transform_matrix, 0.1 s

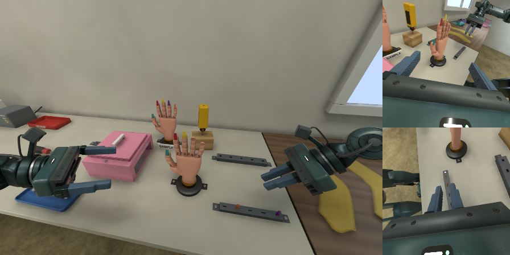R 366 -211 150, 12 70 -70, 98 -18 -1, 18. L 381 209 199, 30 -93 -22, -95 -31 0, 110. Base. Camera 119 -1 476, 85 -1 -53, -1 -100 0
right matrix: 0.134 0.983 0.122 0.366 0.690 -0.181 0.701 -0.211 0.711 -0.010 -0.703 0.150; gripper: 0.018
left matrix: 0.067 -0.950 0.305 0.381 -0.211 -0.312 -0.926 0.209 0.975 -0.002 -0.222 0.199; gripper: 0.110
base: 0.000 0.000 0.000

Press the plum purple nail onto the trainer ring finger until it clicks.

right matrix: 0.133 0.984 0.122 0.354 0.696 -0.181 0.695 -0.247 0.706 -0.007 -0.709 0.112; gripper: 0.019
left matrix: 0.067 -0.950 0.305 0.381 -0.212 -0.312 -0.926 0.209 0.975 -0.002 -0.222 0.199
